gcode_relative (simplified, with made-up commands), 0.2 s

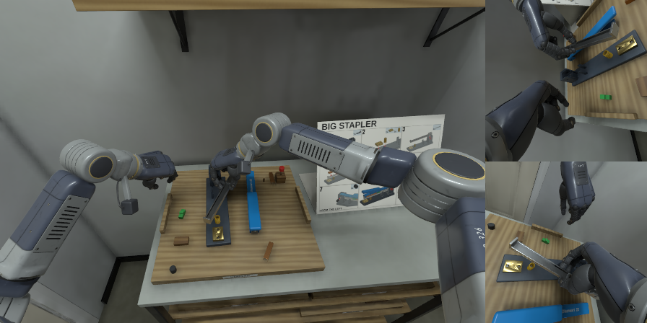R 539 100 142, -1 0 -100, 26 97 0, 14, tips 15 32 125, 24 61 126, 6 61 125, -10 43 56, -22 42 51. L 519 279 152, 32 27 -91, -64 76 0, 13, tips 15 -27 124, 15 -67 125, 6 -44 74, -10 -40 66, -21 -39 59. Base. Camera 118 10 610, 75 7 -66, 10 -100 0

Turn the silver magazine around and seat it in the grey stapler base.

T1 G91 G1 X0.3 Y10.5 Z3.2 A0.0 B-0.1 C8.1 S0.1
T2 G91 G1 X0.0 Y0.0 Z0.0 A0.0 B0.0 C0.0 S13.2
